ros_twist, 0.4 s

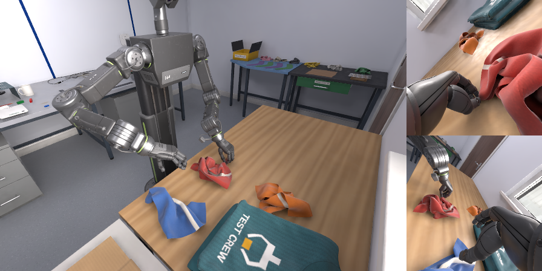R 469 -368 963, 11 13 -98, 63 76 17, 60, tips 12 3 104, 18 75 105, 3 75 105, -11 76 102, -22 74 92. L 487 -65 792, 1 0 -100, -100 -6 -1, 0, tips 14 -37 102, 18 -49 105, 4 -48 104, -10 -46 103, -23 -48 92. Base. Camera 886 -680 1412, -55 63 -54, 76 64 -3

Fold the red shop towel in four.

right_twist: {linear: {x: 0.000, y: 0.000, z: 0.000}, angular: {x: 0.00, y: 0.00, z: 0.00}}
right_gripper: {position: 0.060}
right_thumb: {thumb_x: 0.000, thumb_y: 0.000, thumb_z: 0.000}
right_index: {index_x: 0.000, index_y: 0.000, index_z: 0.000}
right_middle: {middle_x: 0.000, middle_y: 0.000, middle_z: 0.000}
right_ring: {ring_x: 0.000, ring_y: 0.000, ring_z: 0.000}
right_little: {little_x: 0.000, little_y: 0.000, little_z: 0.000}
left_twist: {linear: {x: 0.000, y: 0.008, z: 0.023}, angular: {x: 0.00, y: 0.00, z: -0.02}}
left_gripper: {position: 0.000}
left_thumb: {thumb_x: 0.000, thumb_y: 0.000, thumb_z: 0.000}
left_index: {index_x: 0.000, index_y: 0.000, index_z: 0.000}
left_middle: {middle_x: 0.000, middle_y: 0.000, middle_z: 0.000}
left_ring: {ring_x: 0.000, ring_y: 0.000, ring_z: 0.000}
left_little: {little_x: 0.000, little_y: 0.000, little_z: 0.000}
cmd_vel: {linear: {x: 0.000, y: 0.000}, angular: {z: 0.000}}
